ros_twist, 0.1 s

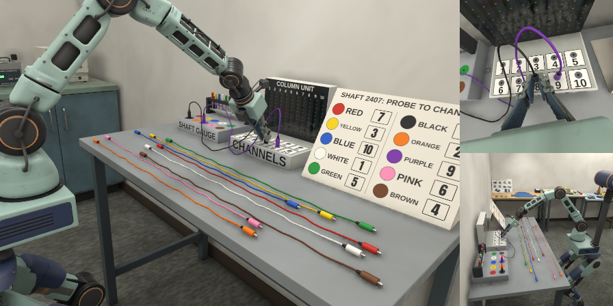R 723 -91 83, 64 9 -77, 14 -99 0, 13. Base. Camera -111 -848 402, 63 70 -33, 75 -66 3

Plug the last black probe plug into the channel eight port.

twist: {linear: {x: 0.004, y: -0.003, z: 0.030}, angular: {x: 0.00, y: 0.00, z: 0.00}}
gripper: {position: 0.000}
cmd_vel: {linear: {x: 0.000, y: 0.000}, angular: {z: 0.00}}
